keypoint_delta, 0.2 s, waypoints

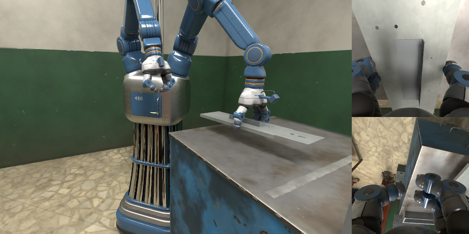R -58 83 701, 18 94 -28, 82 2 58, 13, tips 0 -18 108, 15 17 109, -15 17 109. L 259 184 637, 0 100 0, -85 0 -53, 103, tips 0 63 116, 15 -63 117, -15 -63 117. Camera 257, 0 26 97, 100 -1 0

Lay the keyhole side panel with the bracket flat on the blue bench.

R500500500496500498503500503t500500499i500500499m500501500 L590504507512501508488501493t500479502i500518502m500518502
